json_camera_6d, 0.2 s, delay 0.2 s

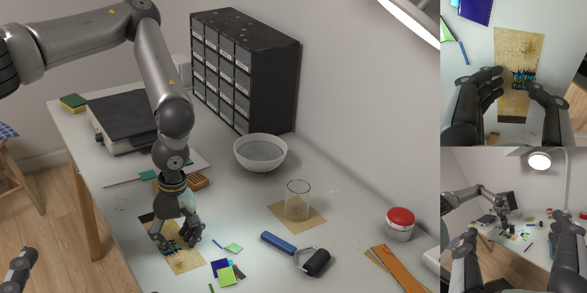R -139 148 484, 36 -44 82, 91 36 -21, 126, tips 0 -75 145, 23 74 147, 0 74 147, -23 74 147. L -99 212 1063, 0 85 53, -87 26 -41, 33, tips 0 26 145, 23 -26 146, 0 -25 146, -23 -24 146. Camera 768, 0 -84 -54
{"right": {"position": [-0.139, 0.148, 0.484], "rotation": [0.199, -0.823, -0.532, 0.910, 0.357, -0.212], "gripper": 0.126, "thumb": [0.000, -0.075, 0.145], "index": [0.023, 0.074, 0.147], "middle": [0.000, 0.074, 0.147], "ring": [-0.023, 0.074, 0.147]}, "left": {"position": [-0.099, 0.212, 1.063], "rotation": [0.488, 0.463, -0.740, -0.873, 0.259, -0.414], "gripper": 0.033, "thumb": [0.000, 0.026, 0.145], "index": [0.023, -0.026, 0.146], "middle": [0.000, -0.025, 0.146], "ring": [-0.023, -0.024, 0.146]}}

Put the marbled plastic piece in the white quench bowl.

{"right": {"position": [-0.139, 0.148, 0.484], "rotation": [0.198, -0.824, -0.531, 0.910, 0.356, -0.212], "gripper": 0.126, "thumb": [0.000, -0.075, 0.145], "index": [0.023, 0.074, 0.147], "middle": [0.000, 0.074, 0.147], "ring": [-0.023, 0.074, 0.147]}, "left": {"position": [-0.107, 0.218, 1.063], "rotation": [0.487, 0.462, -0.741, -0.873, 0.280, -0.399], "gripper": 0.082, "thumb": [0.000, 0.053, 0.144], "index": [0.023, -0.044, 0.147], "middle": [0.000, -0.051, 0.146], "ring": [-0.023, -0.053, 0.146]}}
